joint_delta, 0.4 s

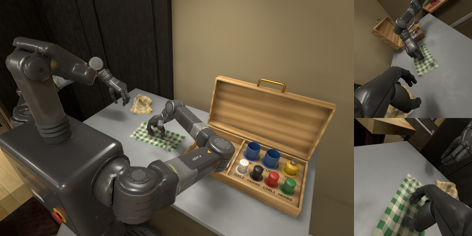R joints 74 18 -79 85 91 -61 -35, 452 64 15, 0 0 -100, -8 100 0, 42, tips 15 18 124, 24 75 125, 6 75 125, -10 41 66, -21 39 60. L joints 74 66 -62 93 111 -78 -51, 463 308 127, 0 0 -100, -26 97 0, 37, tips 15 -21 125, 24 -72 126, 6 -73 125, -10 -41 66, -21 -39 60. Torso joints 277. Base. Camera -138 -441 724, 66 43 -62, 53 -85 -1

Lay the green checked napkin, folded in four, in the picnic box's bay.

R499500500499500501499485t500508500i500493500m500492500r500500500l500500500 L500500500500500500500499t500500500i500500500m500500500r500500499l500500500 B500500500
